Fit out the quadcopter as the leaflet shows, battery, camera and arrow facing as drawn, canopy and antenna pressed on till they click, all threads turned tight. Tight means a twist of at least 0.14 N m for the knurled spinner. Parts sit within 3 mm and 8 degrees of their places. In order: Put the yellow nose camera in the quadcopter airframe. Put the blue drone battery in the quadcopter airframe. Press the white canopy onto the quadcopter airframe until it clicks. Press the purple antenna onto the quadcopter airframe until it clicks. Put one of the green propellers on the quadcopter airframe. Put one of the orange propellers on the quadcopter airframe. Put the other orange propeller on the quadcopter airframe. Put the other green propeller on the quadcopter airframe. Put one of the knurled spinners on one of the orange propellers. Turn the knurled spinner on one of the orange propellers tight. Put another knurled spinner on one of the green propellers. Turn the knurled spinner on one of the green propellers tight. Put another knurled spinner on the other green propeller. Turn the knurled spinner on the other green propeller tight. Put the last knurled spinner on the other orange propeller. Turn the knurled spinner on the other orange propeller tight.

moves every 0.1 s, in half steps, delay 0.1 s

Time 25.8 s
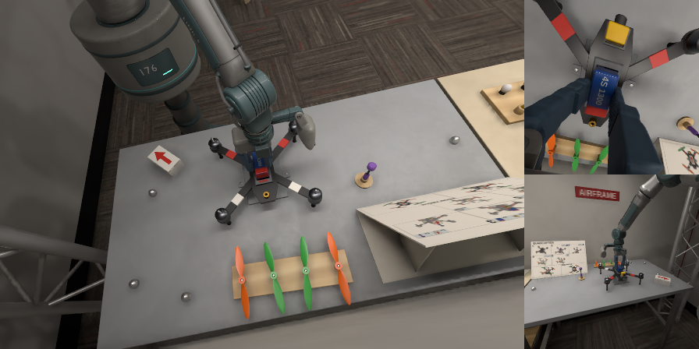C562 R486646337501600502598499518033e442511385

R498506501
R498506501
R498508501
R497508502
hold
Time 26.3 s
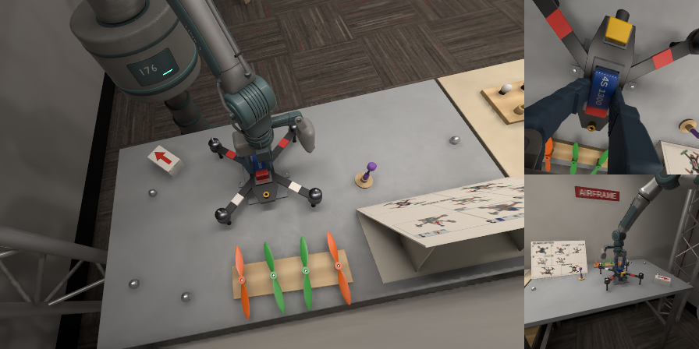C562 R486649337501600502598498518033e443513384

hold
R498498501
hold
R498498501500500500513
R501498502
R504498502
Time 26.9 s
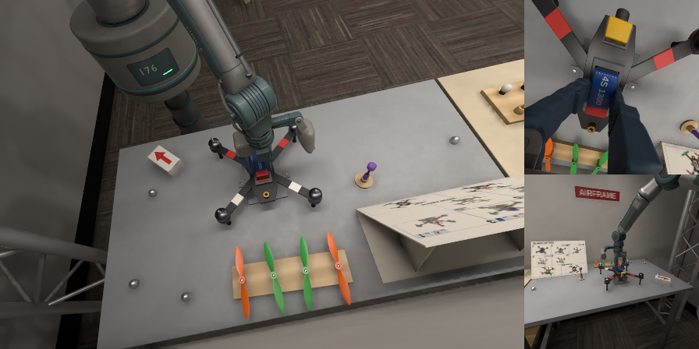C562 R486649337501600502598499518035e443514384

R501498502
hold
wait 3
R498480501
R496460500499498498500
R486442504496496498500
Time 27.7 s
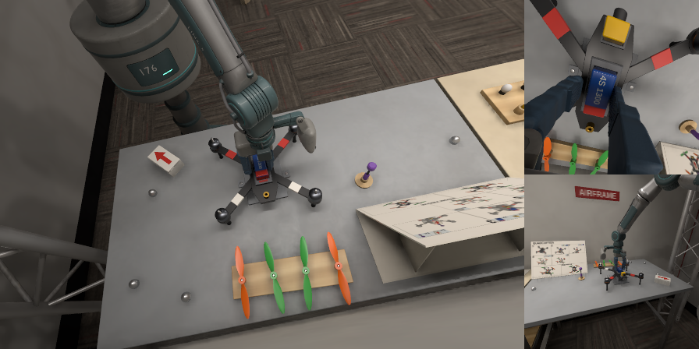C562 R487648337501600502598499518046e443513384

R475436508493492497500
R456444512490482499500
R440462517486474499500
R435478520484470500500
R435488520484466500500
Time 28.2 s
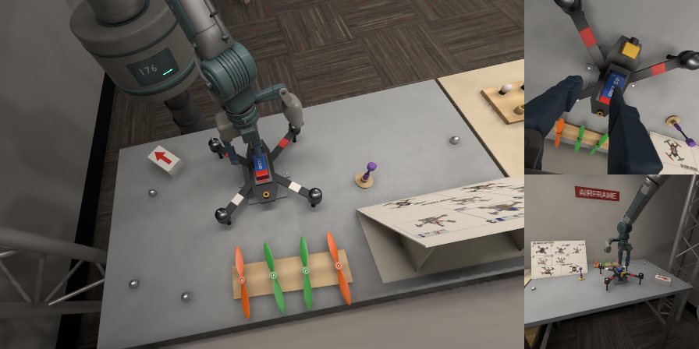C562 R478635339504600494595498531046e436497389

R437496519486466499500
R434498519486466499527
R432500522485466498500
R428500524485466495500
R427502525487466494500
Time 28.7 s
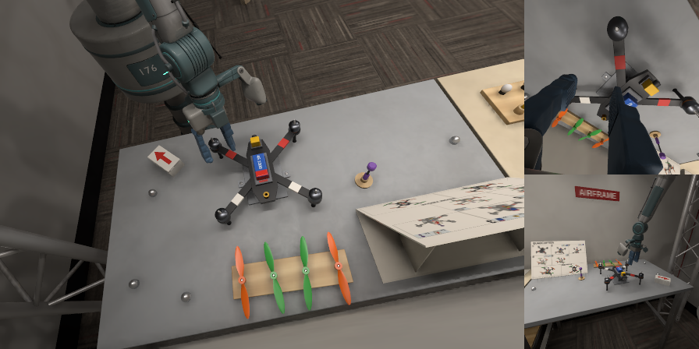C562 R461634345510598481580504559065e428486392

R422504526489466493500
R417506529488468491500
R410508533487470487500
R404508534487474482500
R401510536487478478500
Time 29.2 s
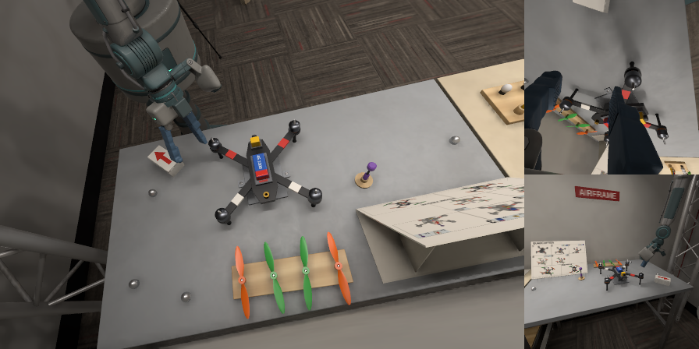C562 R440635352525593475558506581073e413482387

R399514537487486475500
R401516536487494471500
R407520532486504469500
R415524530486512469500
R430536523489514474500
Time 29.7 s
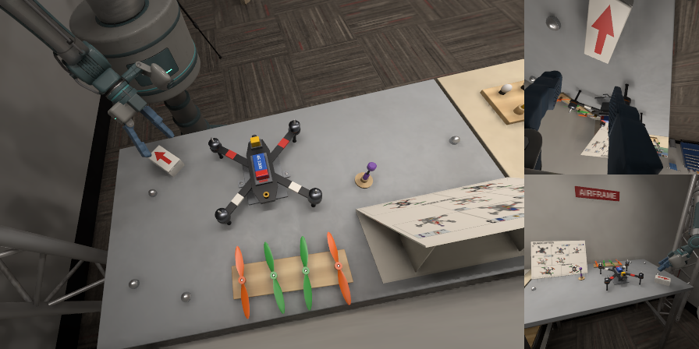C562 R413639361550580467551504586073e381494370

R447546516492514479500
R475548506497508488500
R496542498499502494500
R507530496
R506518499
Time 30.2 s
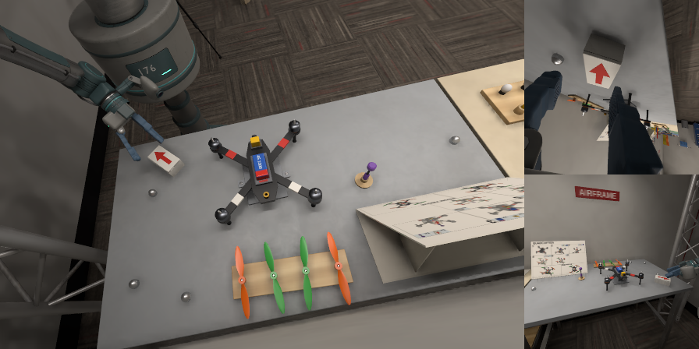C562 R402650363560568457558500581073e356517361

R503506501
hold
hold
hold
hold
R505498504
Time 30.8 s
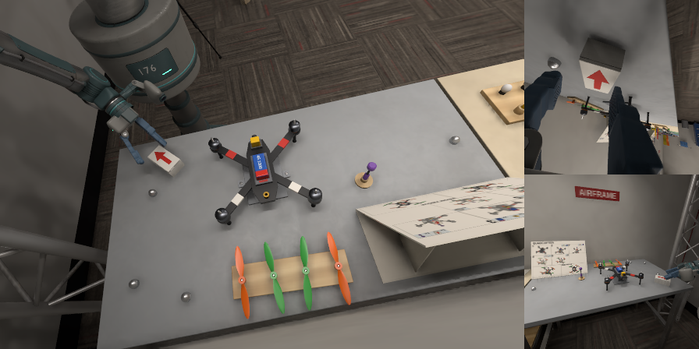C562 R403653363560568457558500581073e356520360

hold
hold
hold
R509506499500502500500
R516516495
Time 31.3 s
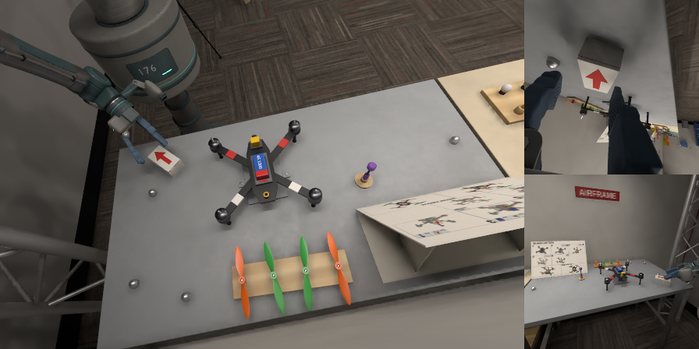C562 R403653363559568457559500581073e357520360

R519524493
R515530493
R511530496
R510524497
R504512495
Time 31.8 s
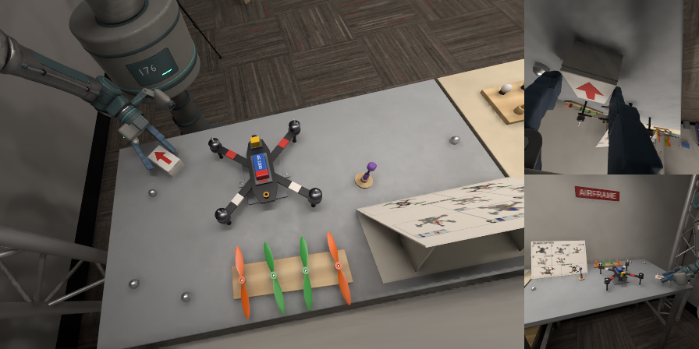C562 R407661361559568457559500581073e363528357

R498502497
R496496498
hold
R501498502
R501498502500500500460
R501498502500500500460
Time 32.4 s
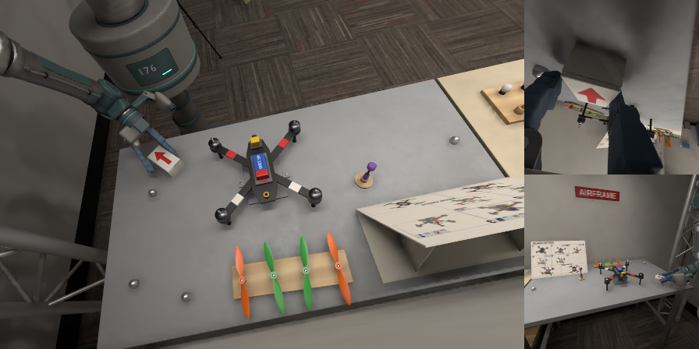C562 R407662360559568457559500581073e363529356

R501498502500502500460
R501498502500500500460
R500498504500500500490
R499498503500500500490
R501498502500500500490
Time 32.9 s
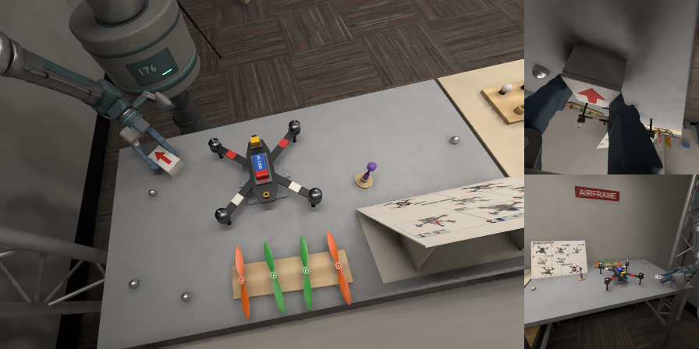C562 R407662360559568457559499580058e363529356

R501498502
hold
hold
hold
R501480502
R506460499500502500500
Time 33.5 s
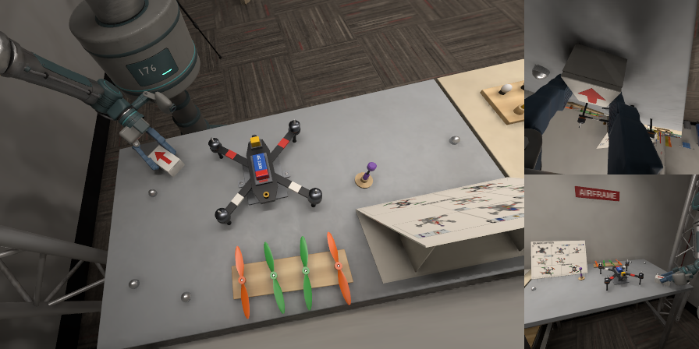C562 R407662360559568457559499580058e363529356

R526440489500506500500
R548430478500512500500
R567434467500518500500
R580444459498522501500
R588452456497524499500
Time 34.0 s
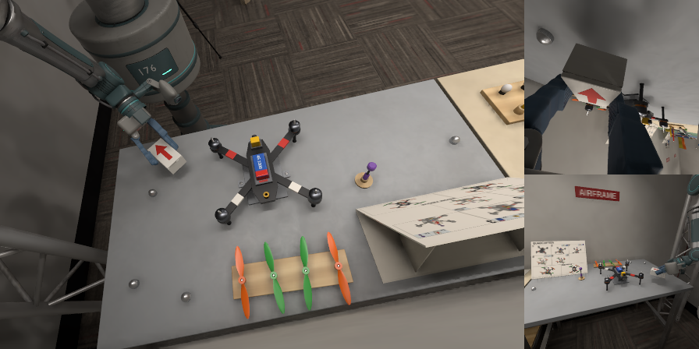C562 R418646354554569451568499573058e380512360

R590458460497526499500
R591464462497526499500
R595466464500526500500
R597468467500526500500
R599470471498524501500
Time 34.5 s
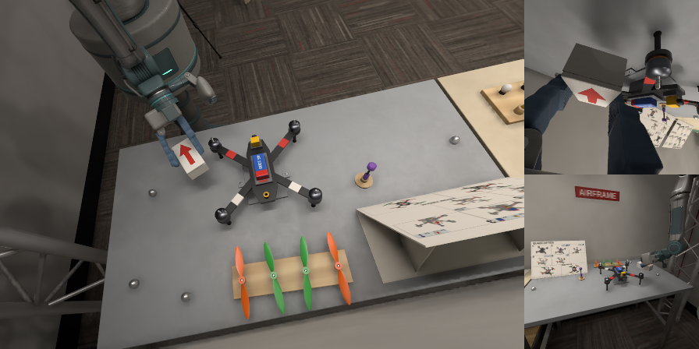C562 R443637342540569439584499555058e416499375

R599474475497524499500
R600476480499526498500
R597476483500524500500
R596478489500524500500
R589482493500522500500
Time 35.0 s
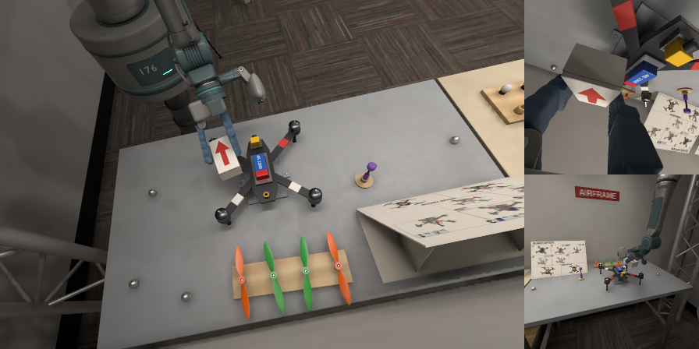C562 R470631336525568431594500534058e438494393

R584490496500520500500
R570508500499516498500
R553526503499512498500
R529538501
R512540500500502500500
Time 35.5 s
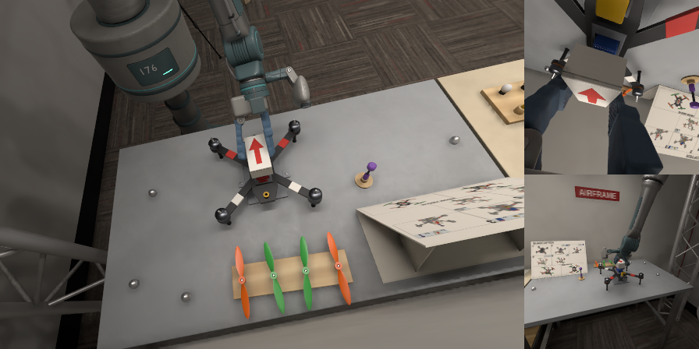C562 R490634335513568428598500518058e451500403

R500532500
R497518502
R497510502
hold
hold
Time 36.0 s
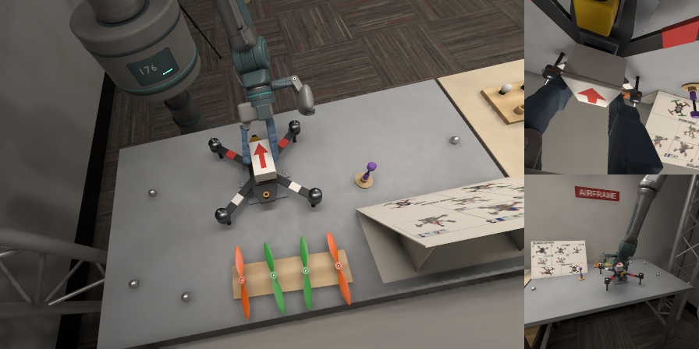C562 R491639335512568428598502518058e455506402

R495498503
R495488503
R496486500
R496488500
hold
